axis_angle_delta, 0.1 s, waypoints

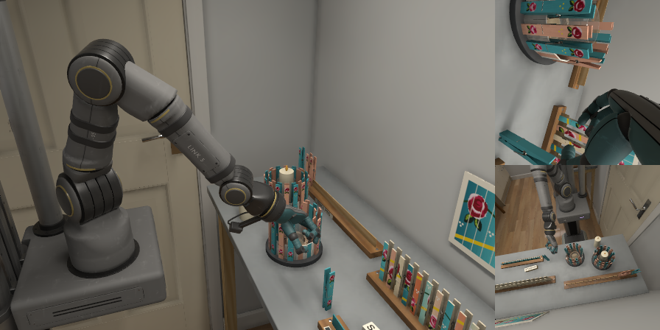R 482 -154 122, 36 -64 -68, 81 57 -11, 19, tips 14 17 91, 14 61 91, 5 37 63. Base. Camera 158 -752 634, 27 86 -43, 95 -30 -2

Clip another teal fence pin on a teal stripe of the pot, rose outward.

position: -0.2 -0.6 1.6; rotation: 0.29 0.60 0.75 14.3; gripper: 1.7; thumb: 0.0 0.2 -0.1; index: 0.0 -0.2 -0.1; middle: 0.0 0.0 0.0
base: 0.0 0.0 0.0
